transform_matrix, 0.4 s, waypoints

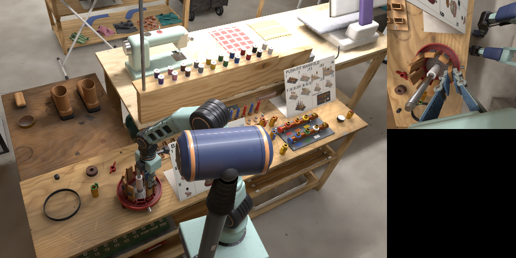R 351 218 186, 0 0 -100, -89 -46 0, 11. Base. Camera -443 394 1378, 63 -28 -72, -33 -94 8
matrix: 0.462 -0.887 0.000 0.351 -0.887 -0.462 0.000 0.218 0.000 0.000 -1.000 0.186; gripper: 0.011
base: 0.000 0.000 0.000

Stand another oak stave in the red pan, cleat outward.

matrix: 0.462 -0.887 -0.001 0.352 -0.887 -0.462 0.000 0.219 0.000 0.001 -1.000 0.171; gripper: 0.000
